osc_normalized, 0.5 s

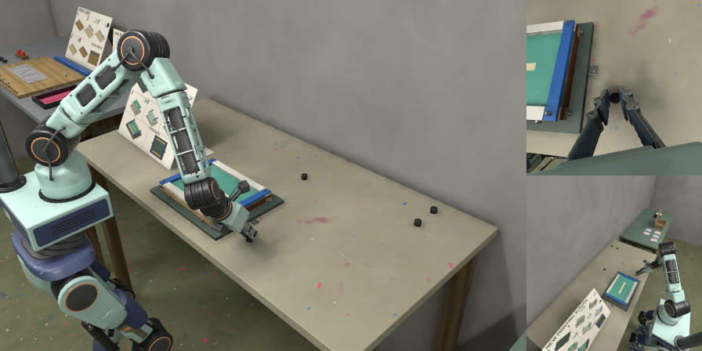R 363 -363 31, 57 15 -81, 25 -97 0, 20. Base. Camera -310 -1213 879, 56 65 -52, 74 -67 -4

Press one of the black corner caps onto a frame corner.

[-0.081, 0.276, 0.377, -0.007, -0.001, 0.189, 1.00, 0.000, 0.000, 0.000]
